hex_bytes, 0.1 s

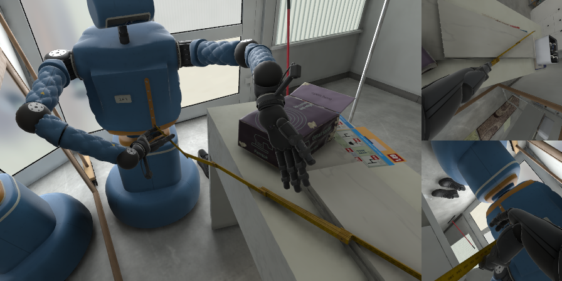R -190 588 890, 76 -7 64, -57 40 72, 76, tips 15 0 123, 28 92 125, 6 92 125, -17 97 120. L 123 357 436, -44 22 -87, -62 -77 12, 26, tips 58 -103 74, 33 -140 100, 6 -151 104, -22 -144 97. Camera 1264, -1 57 82, 100 2 0

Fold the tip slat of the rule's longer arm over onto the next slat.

7C87D68038008208A0381800800800800800800800800800800800800800800800800800800BB3800800800800800800800800800800800800
